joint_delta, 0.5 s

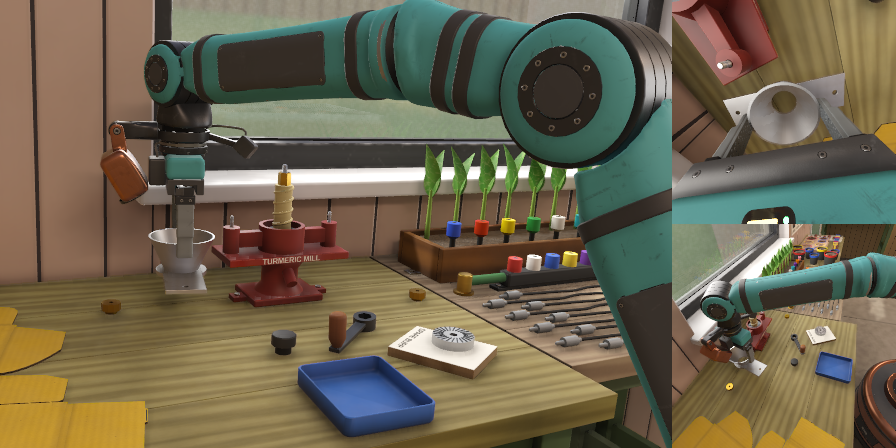R joints -28 26 71 0 83 -57, 812 403 104, 0 0 -100, -100 7 0, 89. Camera -184 552 372, 91 -34 -23, -34 -94 7

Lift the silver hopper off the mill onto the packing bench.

R500505551504442479496
